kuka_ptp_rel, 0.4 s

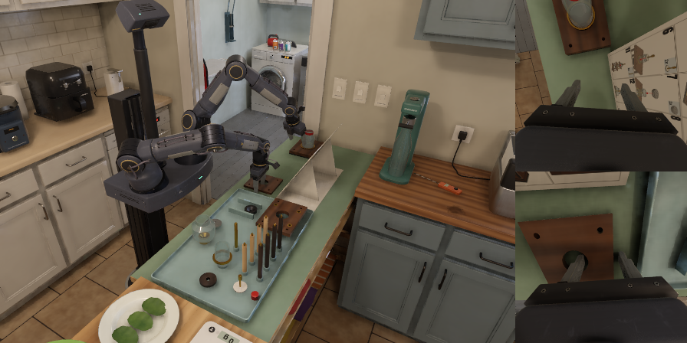R joints -29 83 33 66 -56 64 75, 412 217 874, 0 0 -100, 5 -100 0, 63. L joints -8 34 -48 91 -12 38 54, 474 508 1017, 10 36 -93, 97 -26 0, 76. Torso joints 588. Base. Camera 1094 -1046 1817, -41 75 -51, 87 49 2

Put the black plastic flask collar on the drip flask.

R: PTP_REL {A1 3.32, A2 -8.23, A3 0.91, A4 6.75, A5 2.16, A6 1.80, A7 -1.16}
L: PTP_REL {A1 -0.57, A2 0.09, A3 -0.23, A4 0.50, A5 -0.13, A6 -0.26, A7 0.51}
